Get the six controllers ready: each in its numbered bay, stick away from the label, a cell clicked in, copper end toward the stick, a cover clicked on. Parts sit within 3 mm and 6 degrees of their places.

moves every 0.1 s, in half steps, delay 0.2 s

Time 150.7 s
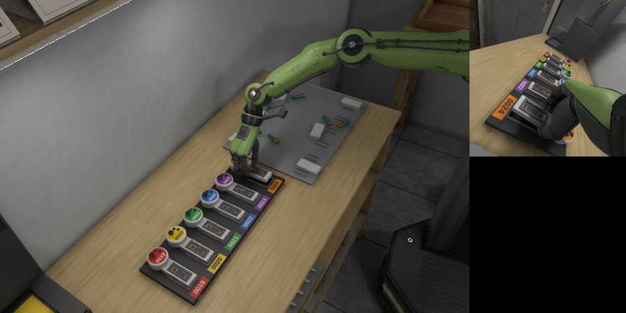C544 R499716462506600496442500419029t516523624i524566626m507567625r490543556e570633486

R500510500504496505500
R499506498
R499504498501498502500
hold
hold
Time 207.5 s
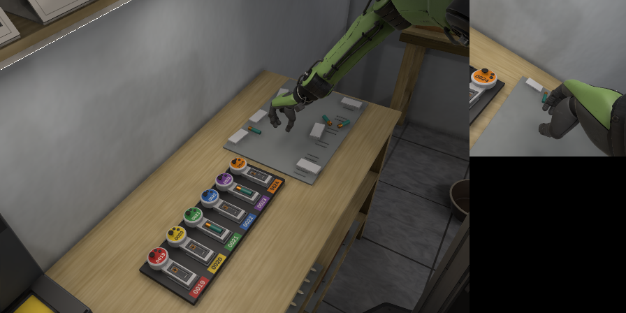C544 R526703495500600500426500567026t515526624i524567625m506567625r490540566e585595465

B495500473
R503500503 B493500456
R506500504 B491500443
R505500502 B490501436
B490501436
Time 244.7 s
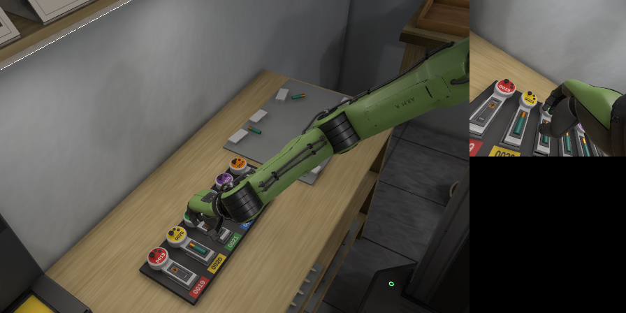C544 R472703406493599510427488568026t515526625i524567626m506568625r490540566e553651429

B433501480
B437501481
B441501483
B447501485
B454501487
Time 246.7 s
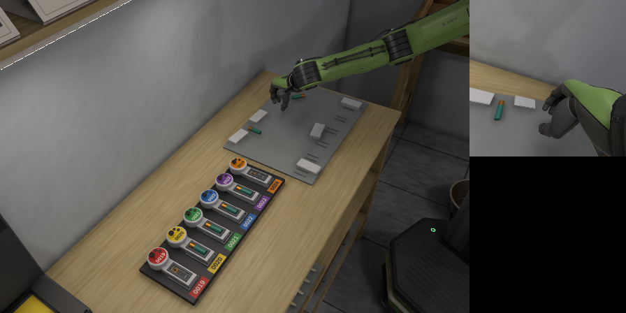C544 R528703528497599513460487591026t515526625i524567626m506568625r490540566e612651518

B500500452
B500500465
R499498498 B500500479
hold
R499498496
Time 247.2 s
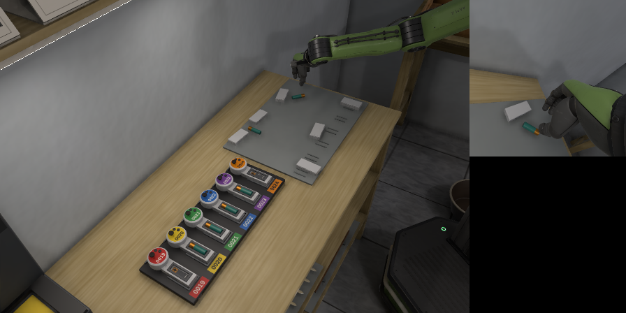C544 R547703560500599513478488597026t515526625i524567626m506568625r490540566e628651534

hold
hold
hold
hold
R497510499498500501500
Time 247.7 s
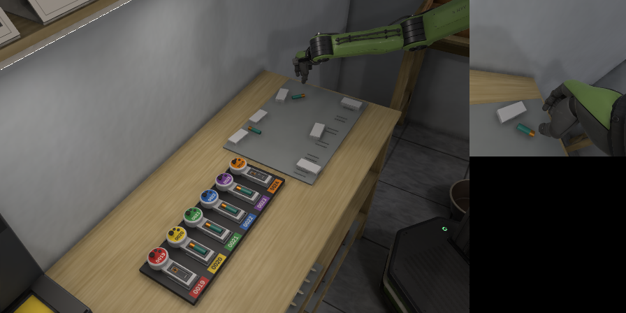C544 R549703563500599513481488597026t515526625i524567626m506568625r490540566e629651535

R495524498496498499500
R493546498494496500500
R491560499492494501500
R494564500492494501500
R496560499492494501500
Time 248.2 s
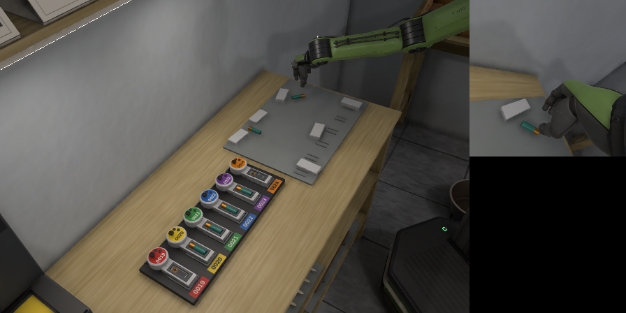C544 R548709562500600510479491597026t515526625i524567626m506568625r490540566e628652533

R497544499494496500500
R500526500
R500512500498500501500
R500506500
hold
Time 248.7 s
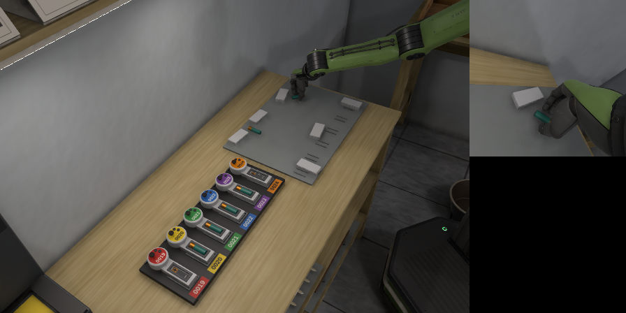C544 R547722562500600503475497597026t515526625i524567626m506568625r490540566e625654528

hold
Rt501506500i500494500m500495500
Rt501506500
Rt501506500i500494500m500495500
Rt501507500i500494500m500495500
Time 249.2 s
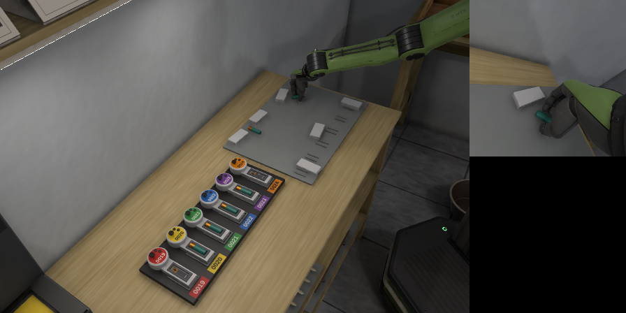C544 R547723562499600502475498597025t514527625i524566626m506567625r490540566e624654527

Rt502507499i500494499m500495500
Rt502509499i500494499m500495500
Rt502510499i500494500m500495500
Ri500501500m500495500
Rt502507499i499499500m500499500
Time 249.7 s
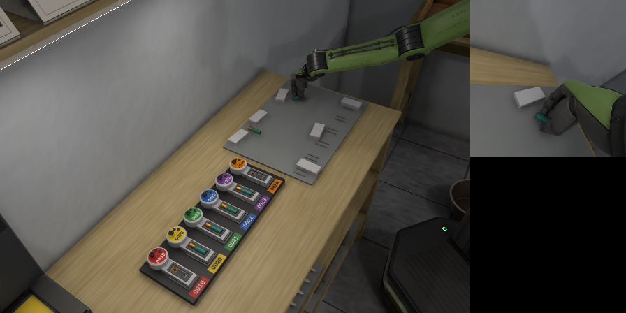C544 R546722561499600502475498597013t513529625i524556625m506558625r490540566e624654527

Rt503513496i499497498m500498498r500500499
Rt504519494i499493498m499495497r500500497
Rt504522493i498492497m499492496
R504498505i498492497r500500497
R503490503502500499500r500500497
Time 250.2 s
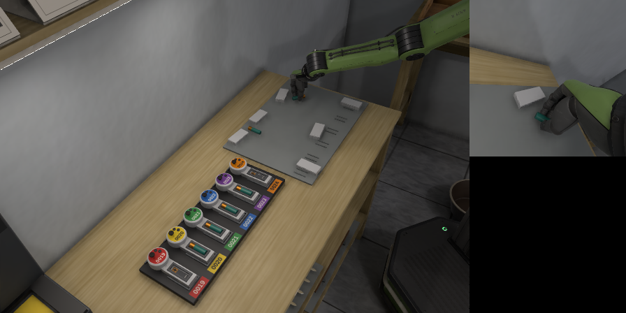C544 R546722561499600502475498597010t513532625i524555625m506557625r490540565e624654527

R501470502504502501500t503519494i498491497
R497446499506502500500m500491496r500500497
R496426506511500502500
R494412524515498505500r500501497
R493420556519492512500
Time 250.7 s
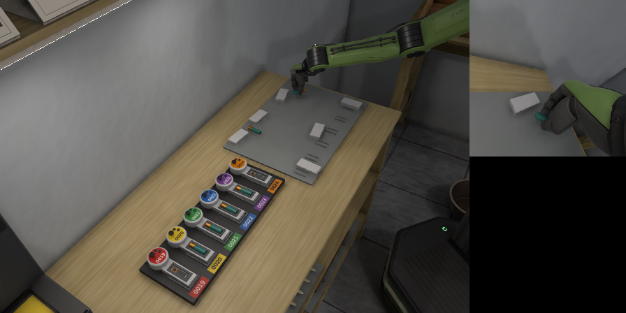C544 R546716562499600505476495597009t513533625i523556626m506557625r490540560e626653530

R494446594524482519500
R494458613525472523500r500501498
R491450614525464523500
R484438597525458521500
R481428575521452518500
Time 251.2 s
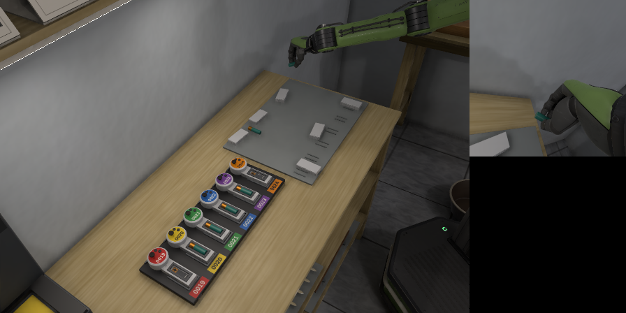C544 R544698581484596523466473590008t513533625i523556626m507557625r490542557e633644544

R476422551517446513500
R471420525513442506500
R466422500510440498500
R464426477506440493500
R463432458504440488500
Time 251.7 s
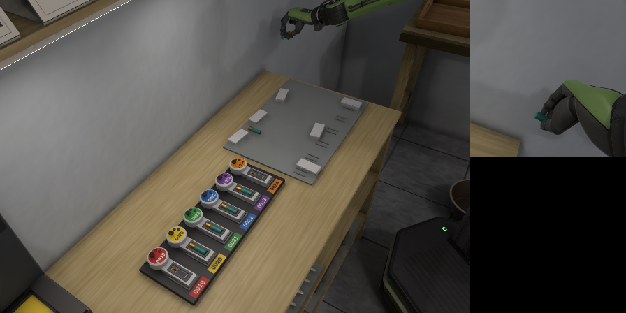C544 R536677599458587525432452556008t513533625i523556626m507557625r490542556e640621561

R465438440502442482500
R469444426500442477500
R470448413500444470500
R473452403499448468500
R478460393500450464500
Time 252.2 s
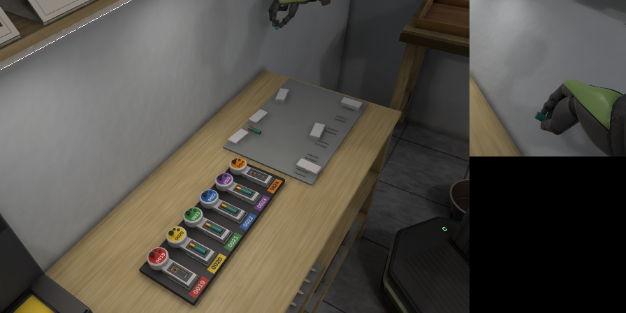C544 R528662586462592506409461514008t513533625i523556626m507557625r490542556e631595562

R488468396500454464500
R494476407500464466500t502518494i499491496r499501500
R499484428499474475500
R501492451500482483500
R504496475501490491500
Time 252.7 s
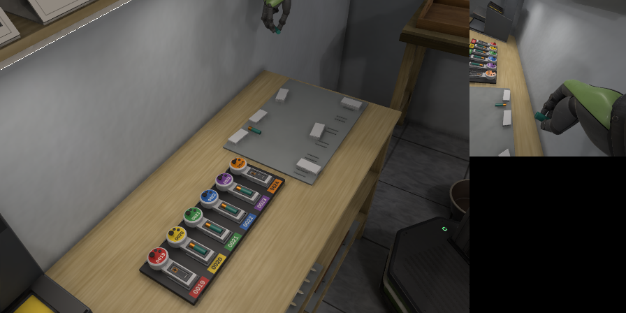C544 R524652559493600496404492472008t513533625i523556626m507557625r490543556e612577548

R503498490499496496500
hold
hold
hold
hold
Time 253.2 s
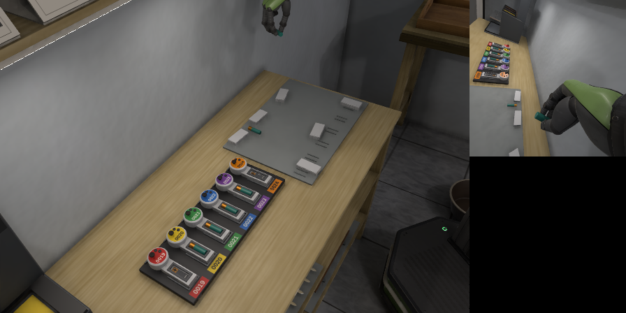C544 R525651552501600496407500464008t513533625i524555625m507557626r489543556e608575544

B500500501
B500500511
B500500529
R496500495 B500500545
R495500493502500499500 B500500552
B500500549
B500500536
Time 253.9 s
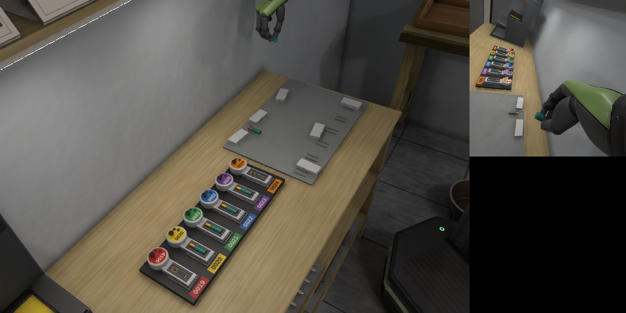C544 R518651539501600496410499457008t513533625i524555625m507557626r489543556e602575537

B501500516
B507500509
R502500506i498492497m499490495 B517500517
R497500497 B530501532
R491502488 B542502545
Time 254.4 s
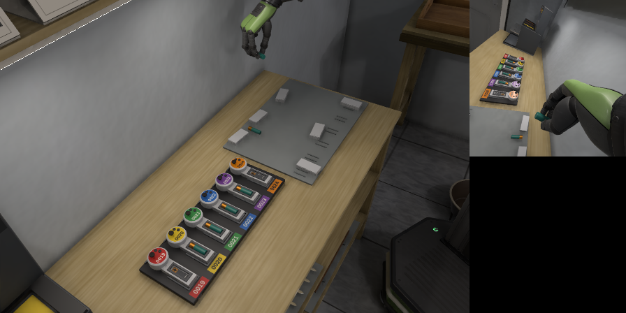C544 R509651518502600497415500447008t513533625i524555625m507557626r489543556e591575525

B552502554
R497502491 B558503560
B563504566
R501498497 B564504568
B563504565
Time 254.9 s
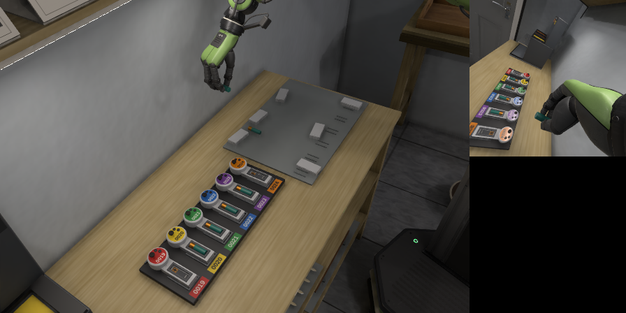C544 R483651477503600497424500435008t513533625i524555625m507557625r489543556e561575492

B559503561
B552503554
B543502546
B532501533
R505496507 B520501520
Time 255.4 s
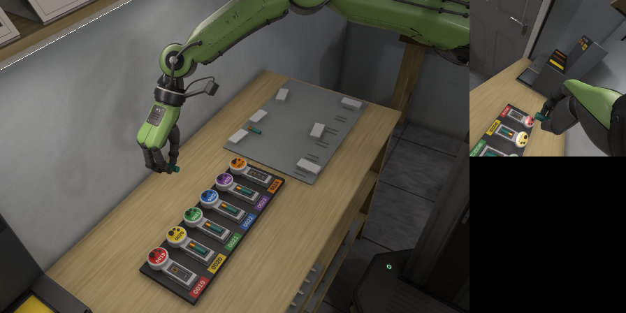C544 R455652397504600498444500417008t513533625i524555625m507557625r489543556e529575439

R503496509
R502496512
hold
Rt504518494
hold
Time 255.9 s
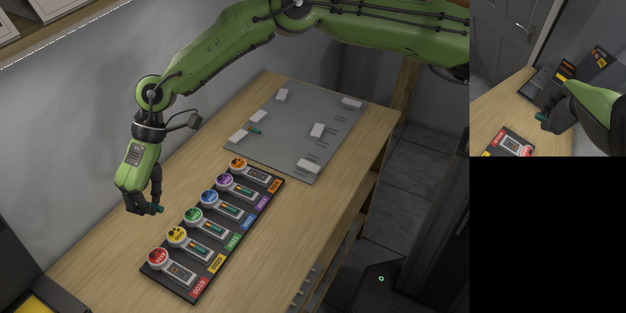C544 R451651377504600498449500414008t513533625i524555625m507557625r489543556e522575422

hold
hold
hold
hold
R499506498e500506500
